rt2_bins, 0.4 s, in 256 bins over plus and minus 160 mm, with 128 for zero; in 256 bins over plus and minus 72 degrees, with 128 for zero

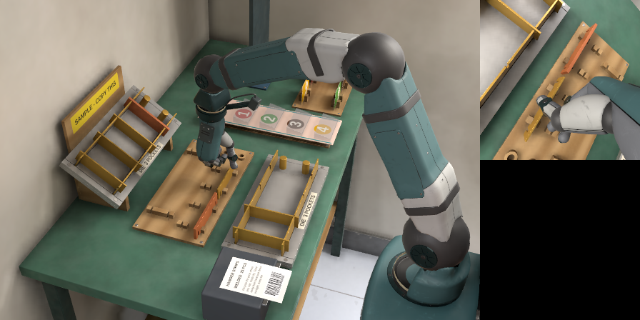R 540 -168 72, -2 -61 -79, 17 77 -61, 0, tips 55 61 109, 21 48 121, 5 40 110. Camera 114 827 926, 28 -73 -63, -93 -36 0

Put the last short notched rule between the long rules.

0 128 129 120 128 128 128 255 128 128 128 128 128 128 128 128 128
